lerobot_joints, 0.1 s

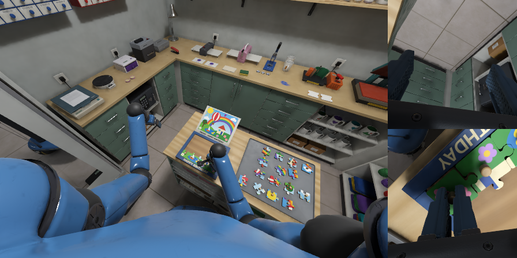R joints -24 -2 110 0 -108 80, 392 -80 46, 0 0 -100, 83 56 0, 10. L joints 14 20 102 5 -102 -14, 590 324 168, 35 -1 -94, 3 100 0, 94. Torso joints 765. Base. Camera 103 7 822, 59 6 -81, 9 -100 0
{"right_j1.pos": -23.6, "right_j2.pos": -1.6, "right_j3.pos": 109.8, "right_j4.pos": -0.1, "right_j5.pos": -108.1, "right_j6.pos": 79.6, "right_grip.pos": 11, "left_j1.pos": 14.3, "left_j2.pos": 19.9, "left_j3.pos": 102.2, "left_j4.pos": 5.4, "left_j5.pos": -102.5, "left_j6.pos": -13.9, "left_grip.pos": 100, "t1.pos": 765.0, "forward.pos": 0.0, "left.pos": 0.0, "turn_left.pos": 0.0}

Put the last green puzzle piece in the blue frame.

{"right_j1.pos": -23.6, "right_j2.pos": -1.8, "right_j3.pos": 109.0, "right_j4.pos": -0.1, "right_j5.pos": -107.1, "right_j6.pos": 79.5, "right_grip.pos": 0, "left_j1.pos": 14.3, "left_j2.pos": 19.9, "left_j3.pos": 102.3, "left_j4.pos": 5.4, "left_j5.pos": -102.5, "left_j6.pos": -13.8, "left_grip.pos": 100, "t1.pos": 765.0, "forward.pos": 0.0, "left.pos": 0.0, "turn_left.pos": 0.0}
